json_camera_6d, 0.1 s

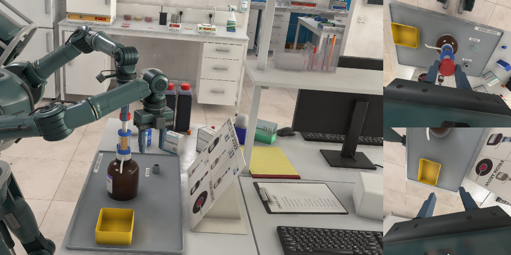R -121 59 1337, -9 92 39, 83 -14 53, 57. L -230 -43 1510, -9 91 40, -2 -40 92, 37. Base. Camera 891, 9 -92 -39
{"right": {"position": [-0.121, 0.059, 1.337], "rotation": [-0.543, -0.369, 0.754, 0.835, -0.144, 0.531], "gripper": 0.057}, "left": {"position": [-0.230, -0.043, 1.510], "rotation": [-0.996, -0.078, -0.054, -0.018, -0.399, 0.917], "gripper": 0.037}, "base": [0.000, 0.000, 0.000]}

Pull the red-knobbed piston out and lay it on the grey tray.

{"right": {"position": [-0.121, 0.059, 1.337], "rotation": [-0.087, -0.398, 0.913, 0.993, 0.039, 0.112], "gripper": 0.057}, "left": {"position": [-0.227, -0.078, 1.495], "rotation": [-0.996, -0.078, -0.053, -0.018, -0.400, 0.916], "gripper": 0.034}, "base": [0.000, 0.000, 0.000]}
